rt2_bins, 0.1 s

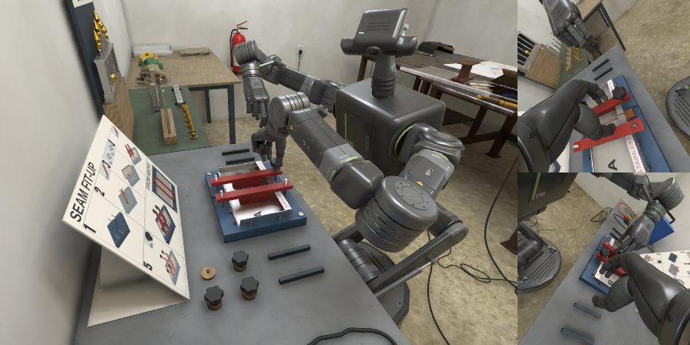R 375 -200 973, 0 0 -100, -1 100 0, 46, tips 15 16 124, 24 77 126, 6 77 125, -10 40 66, -21 39 60. L 411 5 931, 0 0 -100, -10 100 0, 50, tips 16 -15 124, 24 -80 125, 6 -79 125, -10 -41 61, -21 -39 56. Base. Camera 677 658 1353, -28 -79 -55, -95 32 2

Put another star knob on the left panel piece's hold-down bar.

0 128 128 128 128 128 128 131 128 128 128 128 128 128 128 128 128 128 128 128 128 128 128 134 138 128 128 128 141 122 128 128 128 128 128 128 128 128 128 128 129 127 128 128 128 128 128 128
